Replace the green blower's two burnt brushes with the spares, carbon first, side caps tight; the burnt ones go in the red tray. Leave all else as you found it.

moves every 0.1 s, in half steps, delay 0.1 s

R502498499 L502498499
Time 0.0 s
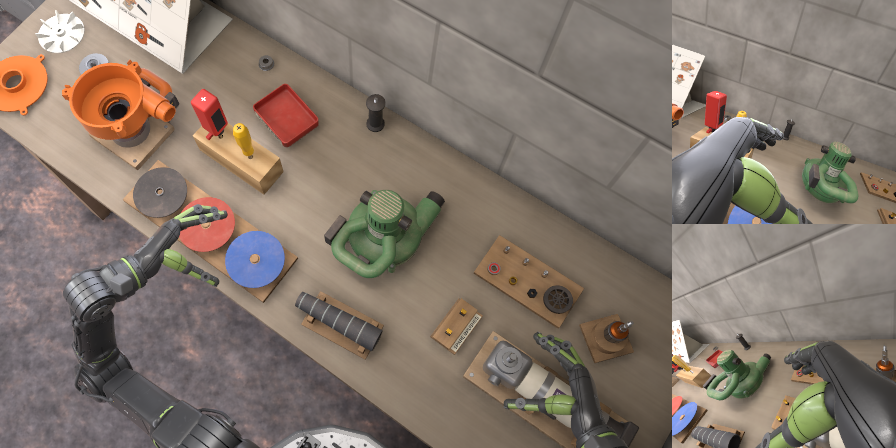C569 R567773296425551543550501587096t515488623i521606624m504606625r487607622l472604602e591823235 L440775351585553502490519402096t515512623i521394624m504394625r487393622l472396602e376825305

hold
Li501500500r500511501l500502501
R501500498 Li502500500m501500500r500542494l502524507
Lm502500500r502564467l506554496
L501498498i502500500r503553448l507562468
Lr502525453l504539454
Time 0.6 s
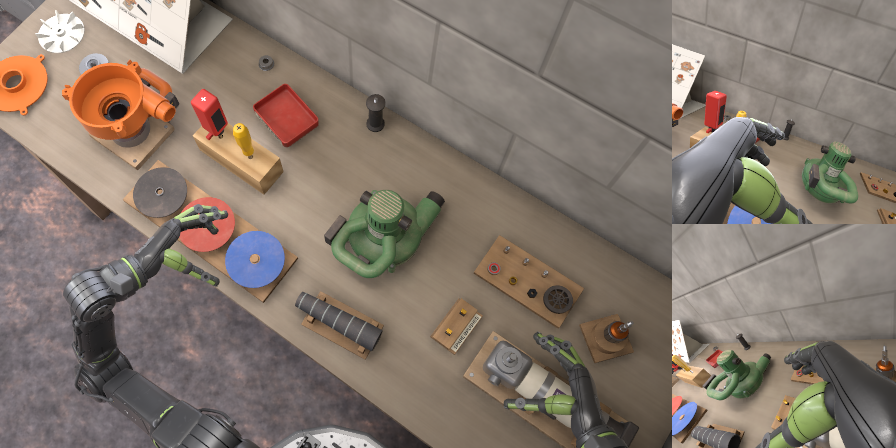C569 R567773296425551543550501587096t515488623i521606624m504606625r487607622l472604602e591823235 L440775351585553502490519402096t515512623i523395624m505394625r488435615l474421609e376825305

Lr501504475l502513462
Ll500499484
Lr500499497l501500495
Lr500500498
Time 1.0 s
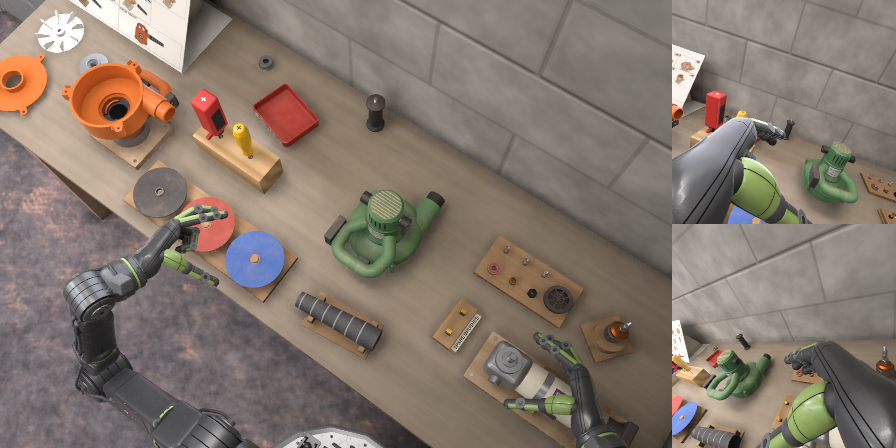C569 R567773296425551543550501587096t515488623i521606624m504606625r487607622l472604602e591823235 L440775351585553502490519402096t515512623i524395624m506394625r490460568l478461562e376825305

Ri501500500r500489501l500498501 Ll500500498
Ri502500500m501500500r500458494l502476507
Rm502500500r502436467l506446496 Ll500500499
Rm502500500r503448447l507438468
Ri501500500r502476454l504461454
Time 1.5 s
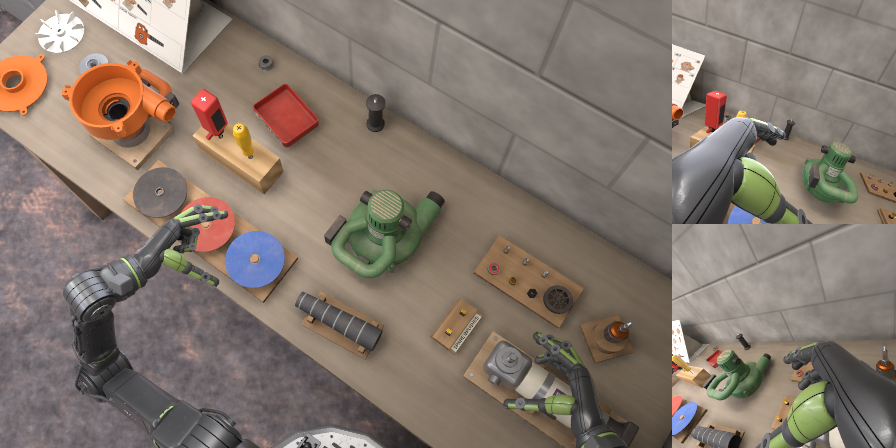C569 R567773296425551543550501587096t515488623i523605624m505606625r488565615l474579609e591823235 L440775351585553502490519402096t515512623i524395624m506394625r490460566l478461560e376825305

Rr501496475l502487462
Rr500500493l500501484
Rl501500495
R502496499r500500498 L502494499
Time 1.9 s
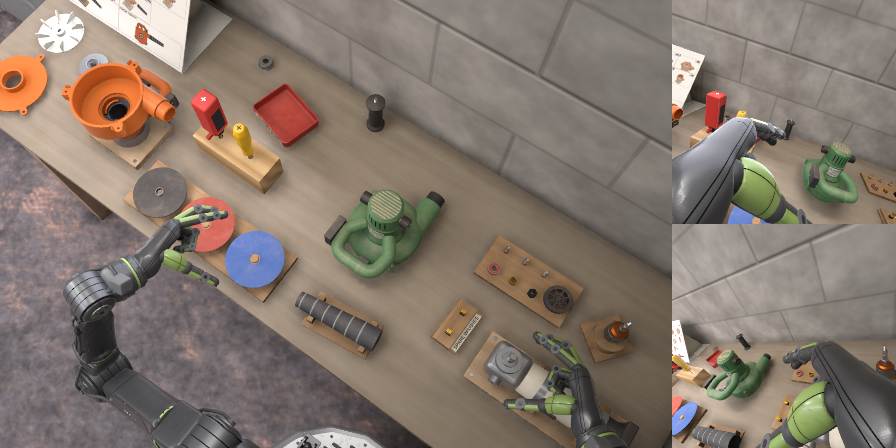C569 R567773296425551543550501587096t515488623i524605624m506606625r490540568l478539562e591823235 L440775351585553502490519402096t515512623i524395624m506394625r490460566l478461560e376825305

R502488499l500500498e500488500 L502486499e500488500
R501476498e500478500 L501474498e500478500
R501464498l500500499e500466500 L501464498e500466500
R501456498e502458501 L501456498e499458502
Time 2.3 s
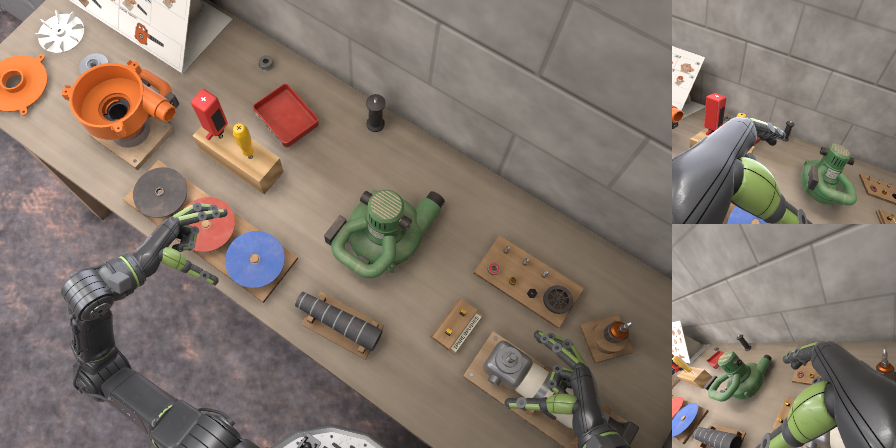C569 R567770296425551543550501587096t515488623i524605624m506606625r490540566l478539560e591820236 L440772351585553502490519402096t515512623i524395624m506394625r490460566l478461560e376823305

R502448499e503450503 L502446499e499450504
R503450497e501452502 L502448499e499450504
R501456498e500458500 L502456499e500458500
R501458498e500460500 L501458496e501460498
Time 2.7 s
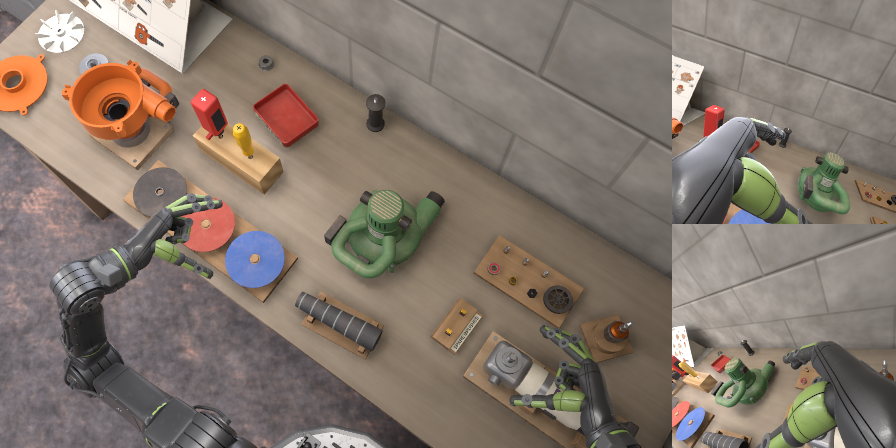C569 R567760295425551543550501587096t515488623i524605624m506606625r490540566l478539560e592810236 L440762351585553502490519402096t515512623i524395624m506394625r490460566l478461560e376813306

R502458499e500460500 L501456496e500460500
R503460497e500462500 L501458498e500460500
R501462498e498464499 L502462499e501462498
R501460498e498462499 L502458499e501460498
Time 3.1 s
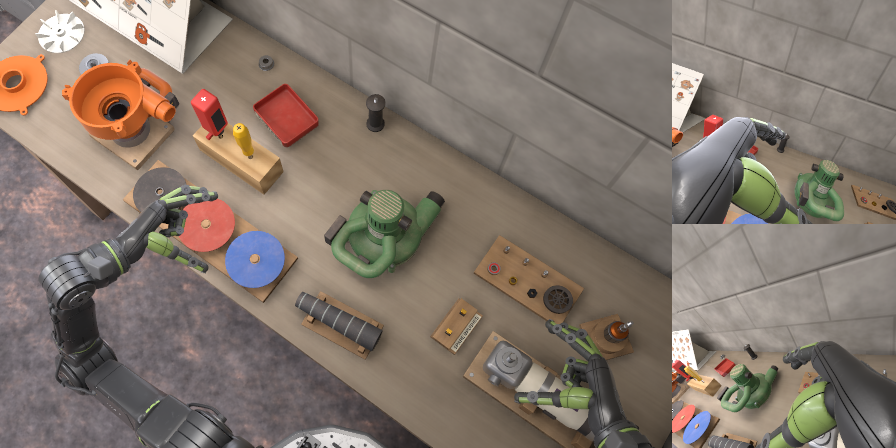C569 R567751296425551543550501587096t515488623i524605624m506606625r490540566l478539560e592801236 L440753351585553502490519402096t515512623i524395624m506394625r490460566l478461560e376804306

R501456498e501458498 L501456498e500458500
R501456496e501458498 L501454498e500458500
R501454496e500456500 L501452496e500456500
R501456496e500458500 L501454496e500456500
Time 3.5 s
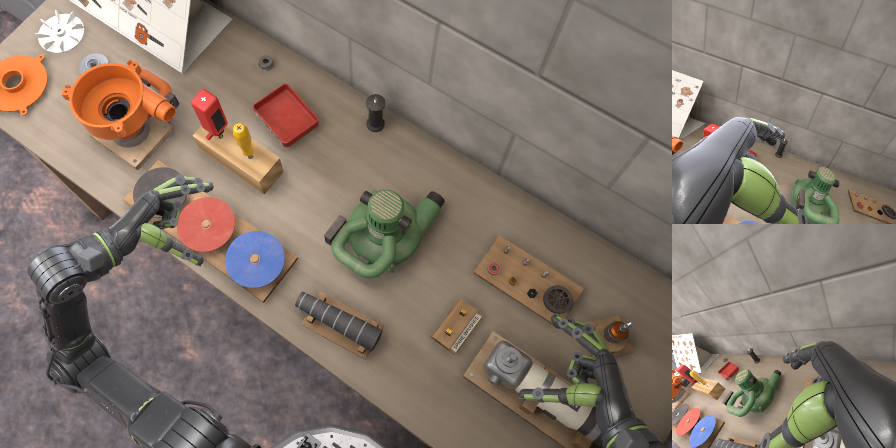C569 R567742296425551543550501587096t515488623i524605624m506606625r490540566l478539560e592792236 L440744351585553502490519402096t515512623i524395624m506394625r490460566l478461560e376795306

R502460499e500460500 L501458496e501462498
R502458499e500460500 L501458496e500460500
R501456496e500458500 L501456498e500458500
R499456496e500460500 L501456498e500458500
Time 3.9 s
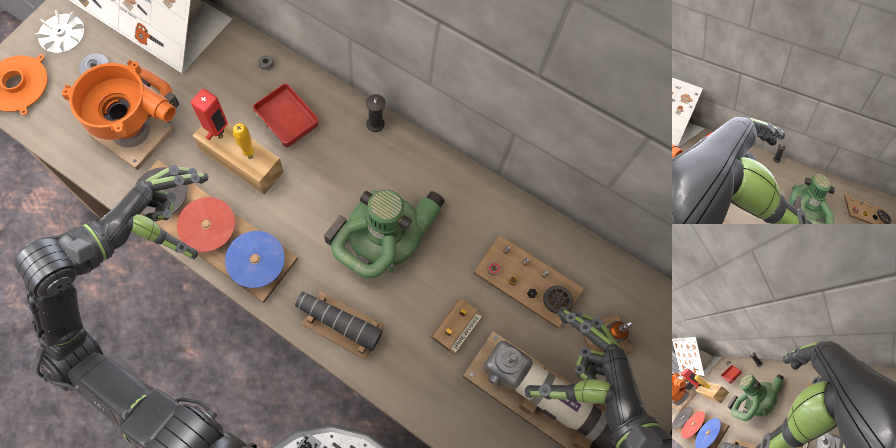C569 R567733296425551543550501587096t515488623i524605624m506606625r490540566l478539560e592783236 L440735351585553502490519402096t515512623i524395624m506394625r490460566l478461560e376786306

R501462496e499464498 L501460496e501464498
R501472496e497472495 L501470496e504472495
R501482496e497484497 L501482496e502484494
hold
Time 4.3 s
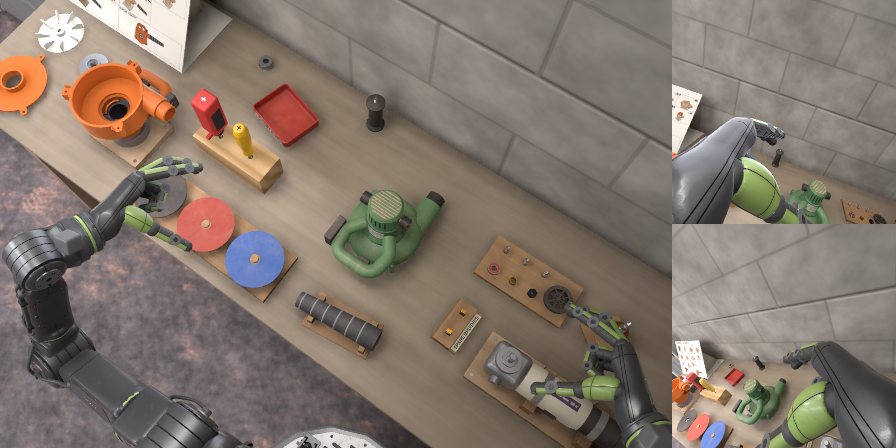C569 R567725296425551542550501587096t515488623i524605624m506606625r490540566l478539560e592775236 L440727351585553502490519402096t515512623i524395624m506394625r490460566l478461560e376778305

hold
hold
hold
hold
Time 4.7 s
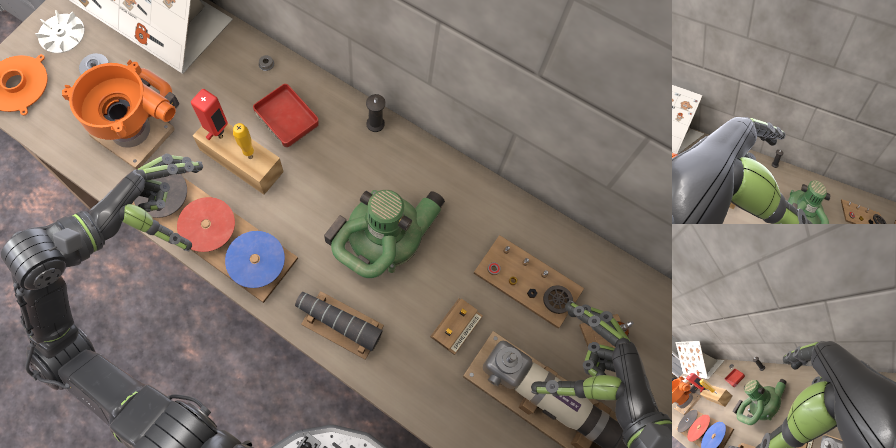C569 R567725296425551543550501587096t515488623i524605624m506606625r490540566l478539560e591775235 L440727351585553502490519402096t515512623i524395624m506394625r490460566l478461560e376777305

B501502500
B503509501
B507521502
R494498505 B511533504
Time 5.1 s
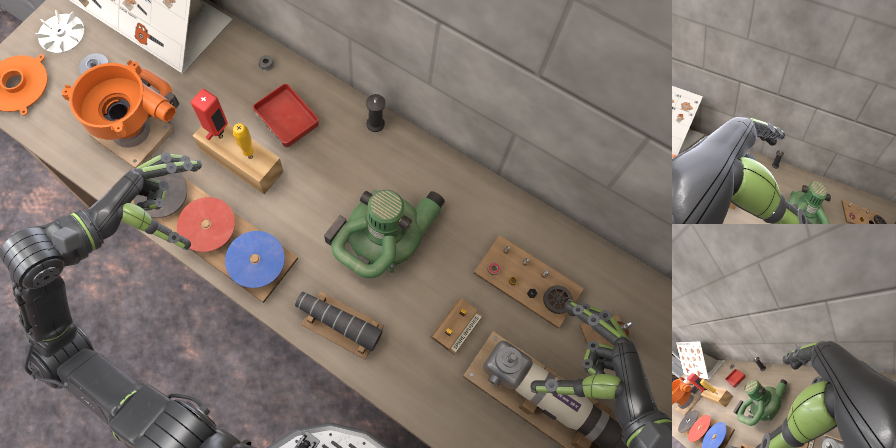C569 R566725297425551543550501587096t515488623i524605624m506606625r490540566l478539560e590775237 L439726352584553502491519402096t515512623i524395624m506394625r490460566l478461560e375777306

B514543505
B517549506
R497498503 B518553506
B518553506
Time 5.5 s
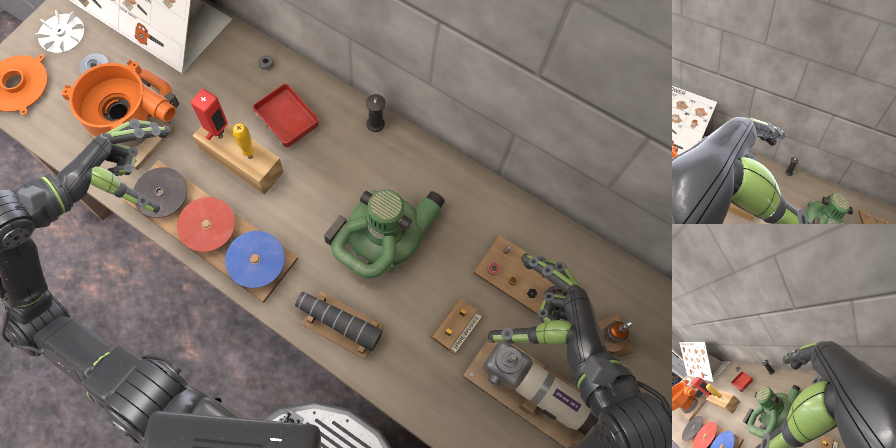C569 R552724316425551541548501588096t515488623i524605624m506606625r490540566l478539560e580775254 L424727369585553504492519402096t515512623i524395624m506394625r490460566l478461560e364777319

B517550505
B515544505
B512536504
B508525503
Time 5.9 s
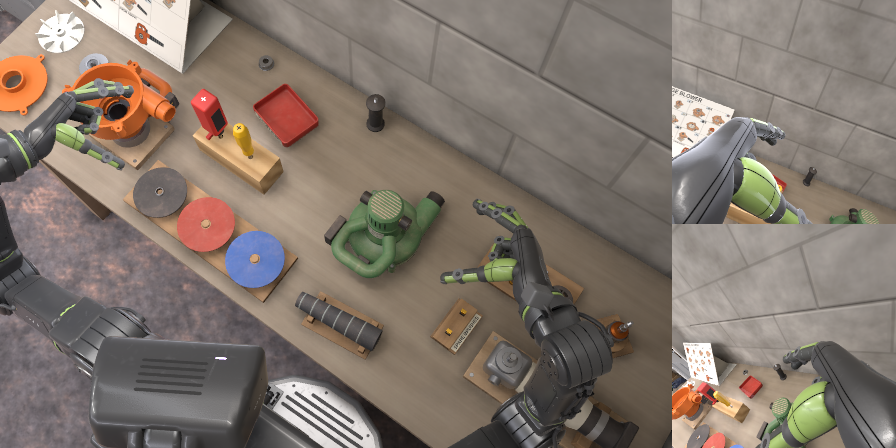C569 R538725335424551540547501588096t515488623i524605624m506606625r490540566l478539560e566775273 L409727386585553505494519402096t515512623i524395624m506394625r490460566l478461560e349777336

B504513502
hold
hold
hold
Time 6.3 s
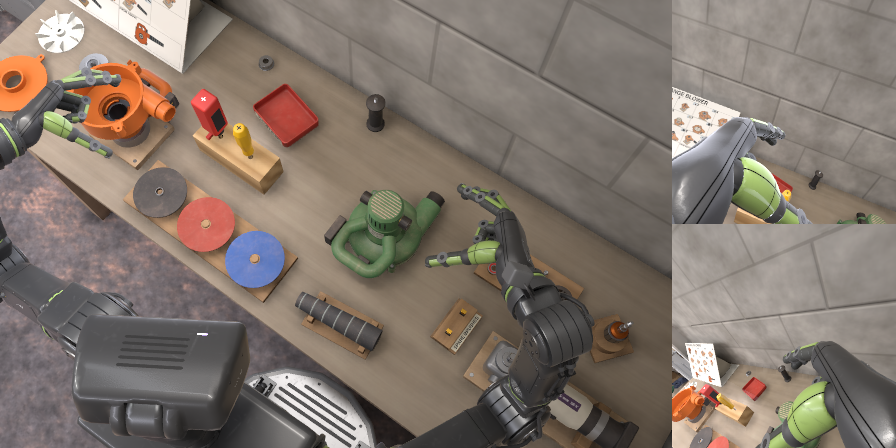C569 R535725339424551540547501589096t515488623i524605624m506606625r490540566l478539560e562775280 L406726389584553505494519402096t515512623i524395624m506394625r490460566l478461560e344777342

hold
hold
hold
hold
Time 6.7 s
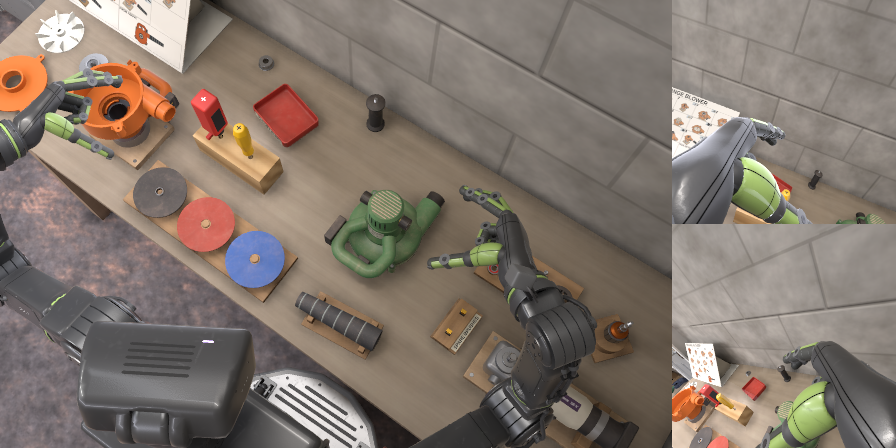C569 R535725339424551540547501588096t515488623i524605624m506606625r490540566l478539560e562775280 L406726389584553505494519402096t515512623i524395624m506394625r490460566l478461560e344777341

hold
hold
hold
Le507504506
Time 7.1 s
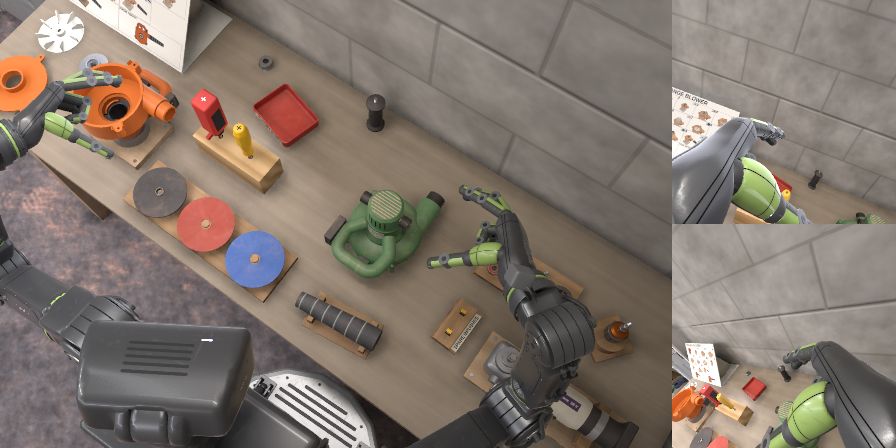C569 R535725339424551540547501588096t515488623i524605624m506606625r490540566l478539560e562775280 L406726389584553505494519402096t515512623i524395624m506394625r490460566l478461560e344777341

Le516510517
Le522512525
Le524512526
Le525510526
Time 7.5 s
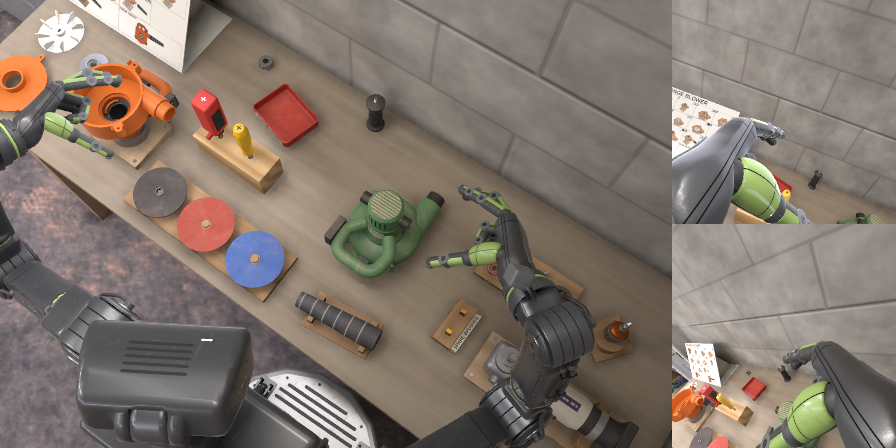C569 R535725339424551540547501588096t515488623i524605624m506606625r490540566l478539560e562775280 L406726389585553505494519402096t515512623i524395624m506394625r490460566l478461560e347779345

Le522508523
L501498496
L501498496
hold
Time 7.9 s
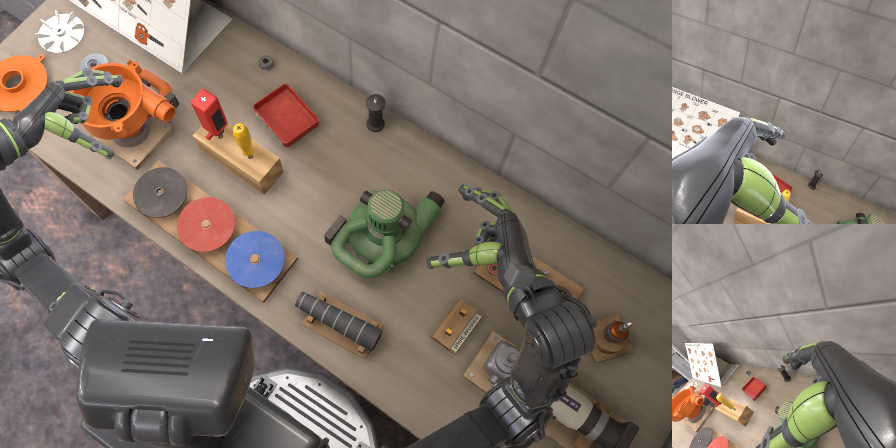C569 R535725339424551540547501588096t515488623i524605624m506606625r490540566l478539560e562775280 L406727390585553505494519402096t515512623i524395624m506394625r490460566l478461560e351780349

hold
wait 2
Le510502509
Le518506518
Le521506521
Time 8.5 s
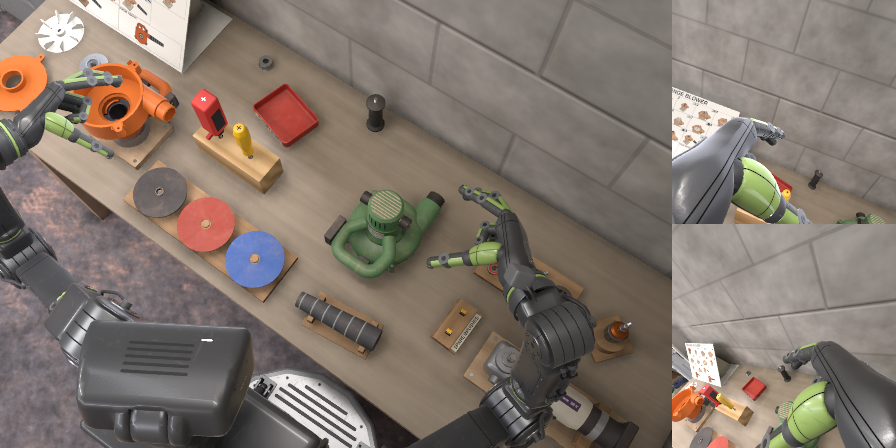C569 R535725339424551540547501588096t515488623i524605624m506606625r490540566l478539560e562775280 L406726389585553505494519402096t515512623i524395624m506394625r490460566l478461560e352780350

R501506498497502503500t500508501i500489501m500492500 L509504497494500500500t500492501i500511501m500508500e518504516
R501526504488506513500t500512501i500485501m500488500e509510471 L537524496479502500500t500488501i500515501m500512500e508504507
R502550513479510523500t500512501i500486500m500488500e518516447 L564546496464504502500t500488501i500514500m500512500
R505570518472514531500t500512500i500489500m500488500e509526450 L585562496453504503500t500488500i500511500m500512500
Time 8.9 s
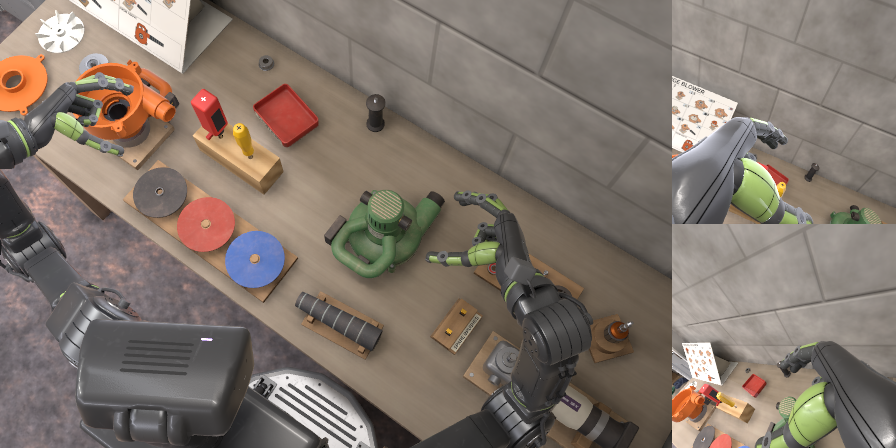C569 R535729341422549539549509587083t515497624i524593626m506597625r490540566l478539560e562776278 L411730389585553499493509401083t515503624i524407626m506403625r490460566l478461560e355781353

R504576520469516534500t500513500i500488500m500488500e498530464 L595568495448502501500t500487500i500512500m500512500
R504582522466518538500t500513500i500487500m500488500e499526462 L597574496446502500500t500487500i500513500m500512500
R504586522463520539500t500512500i500488500m500488500e495528469 L597576496445502502500t500488500i500512500m500512500
R504586522461520538500t500511500i500495500m500488500 L597576496447502503500t500489500i500505500m500512500e503480518
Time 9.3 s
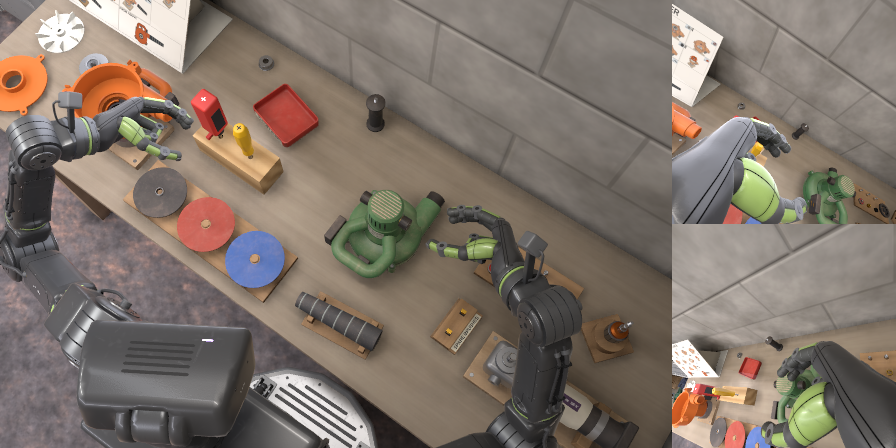C569 R535745346415537538552543574054t515511624i524578625m506583625r490540566l478539560e563781268 L431746389584549477491470405054t515489624i524422625m506417625r490460566l478461560e353780352

R501586523463518541500t500509500i500495500m500495500 L597576496448502501500t500491500i500505500m500505500e515482527
R501586523463518541500t500502500m500495500 L599576498448502501500t500498500m500505500e523486534
R504586522461520540500t500503500m500497500 L599576498448502501500t500497500e542500540
R502584520461520540500t500503499i500498499m500496499 L599576496449502501500t500497499i500502499m500504499e567524541
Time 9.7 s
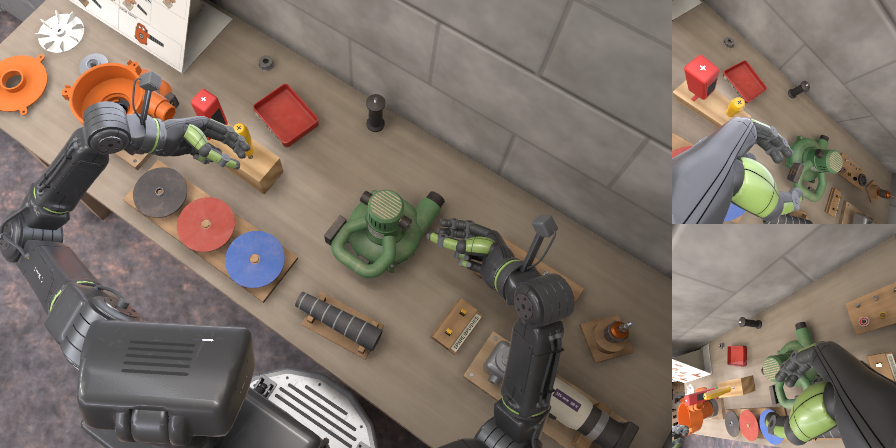C569 R536764352412522542542576550038t515520624i524572625m506574625r490540566l478539560e559789266 L452763388583537457490435424038t515480624i524428625m506426625r490460566l478461560e356776358

R502584520461520540500t500501500i500499500m500499500 L600576495451502502500t500499500i500501500m501501500e583544535
R500584521461520540500t500501500i500501500 L600576495451504502500t500496500i500502500m500502500
R501580519463518539500 L598576494451504502500t500501500i500499500m500500501
R499574516466518538500 L594574493455502503500i500499500
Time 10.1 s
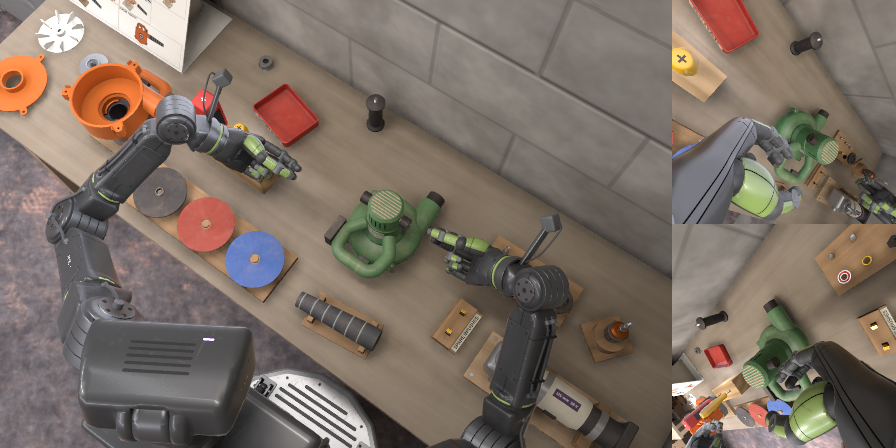C569 R536782357414509550520596518035t515522624i524572625m506572625r490540566l478539560e554795266 L473779387581518445489412454033t515477624i524430625m506429625r490460566l478461560e372784365

R500566515469518534500 L586568492460502502500m500499500
R498556514472514531500i500499500 L575558493464502502500
R499544510476512524500 L558544494472500502500
R499522504 L530524497485500502500
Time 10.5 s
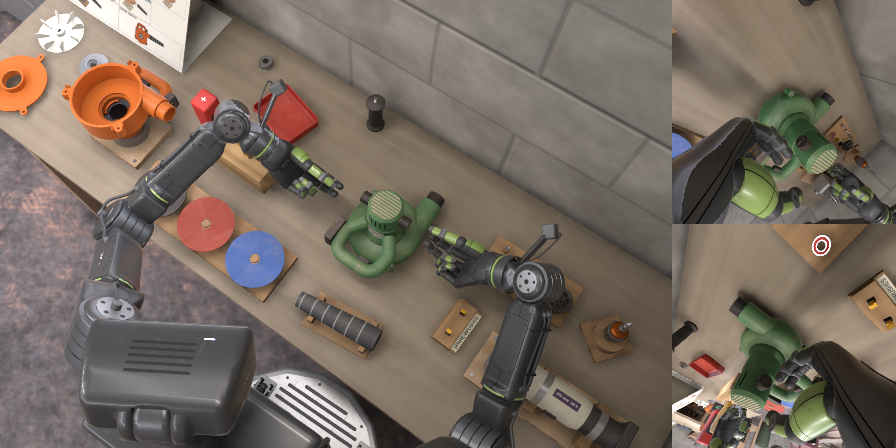C569 R536796361419500558496600495035t515522624i524572625m506572625r490540566l478539560e550799268 L491792386580502440489402482035t515478624i524428625m506428625r490460566l478461560e391792367

hold
R499498498500500500500
hold
hold
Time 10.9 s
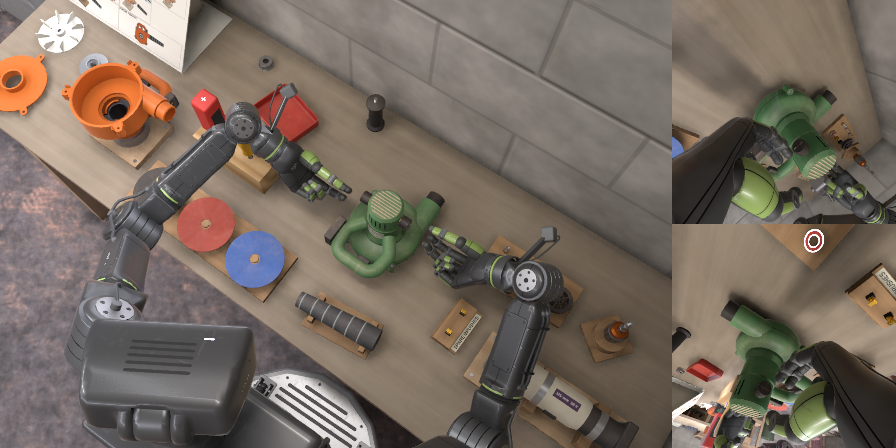C569 R536798362420500560493599491035t515522624i524571625m506572625r490540566l478539560e549800268 L493794386580500440490401487035t515479624i524428625m506428625r490460566l478461560e395793367

L501498498
hold
R499494498 L499496498
L499494498
hold
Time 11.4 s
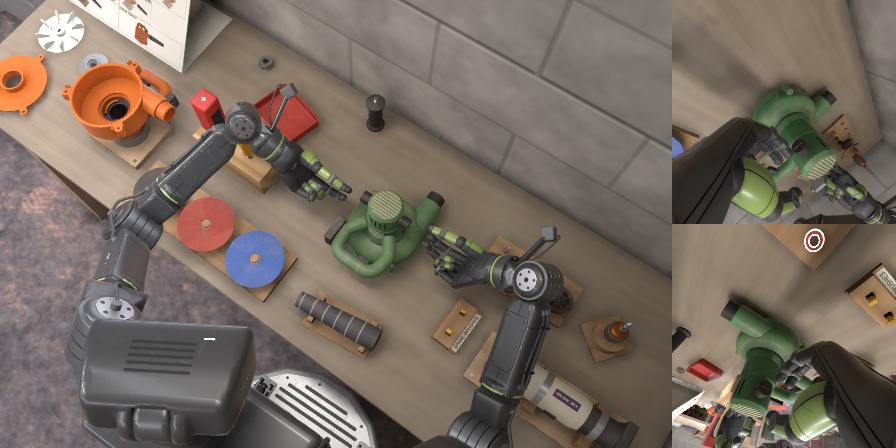C569 R536797362420500560493599491035t515522624i524571625m506572625r490540566l478539560e549800268 L493794386580500440490401486035t515479624i524428625m506428625r490460566l478461560e395793367

hold
hold
R493504504475500520500 L506508500533500474500
R484510510449500539500e511466545 L514518502565500451500
R479514515438500548500e521452548 L515526505577500440500
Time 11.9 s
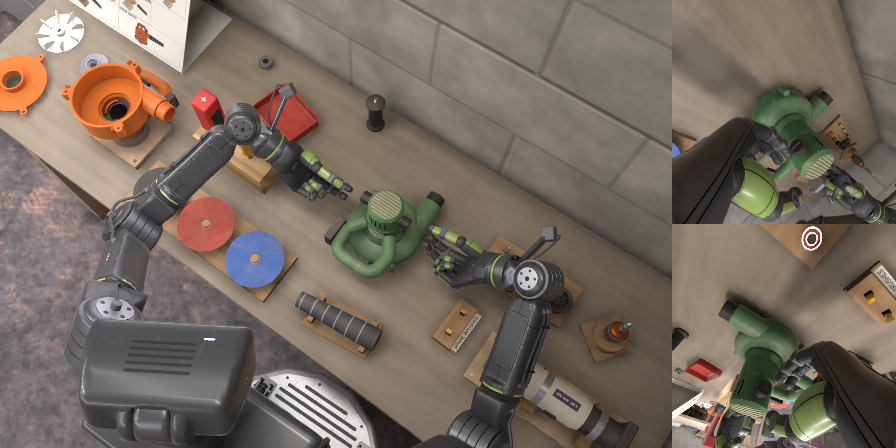C569 R536798362420500560488598484035t515522624i524571625m506572625r490540566l478539560e549799270 L494795386580500440483404477036t515479624i524428625m506428625r490460566l478461560e393795365

R481514513438500548500e522446546 L517526507577500440500
R484514512442500545500e513450548 L517524505574498443500
R486512512446500542500e501456552 L515522505571498444500
R486510511449500539500e490462553 L514520502566498447500
